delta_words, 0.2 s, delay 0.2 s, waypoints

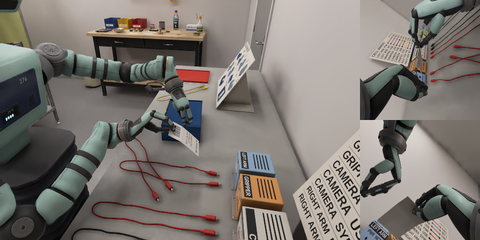R -21 348 548, 94 34 -9, 34 -94 -3, 0, tips 14 35 103, 19 43 105, 3 43 105. L 23 388 649, 25 97 -4, -42 14 90, 0, tips 11 -34 104, 19 -40 105, 4 -42 105. Base. Camera 532, 0 50 86, 100 -1 0

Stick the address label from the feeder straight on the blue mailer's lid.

R away 1t502511496i498491495m501495497 L away 1 tipaway 0t500496499i500499500m500500500 B492621503
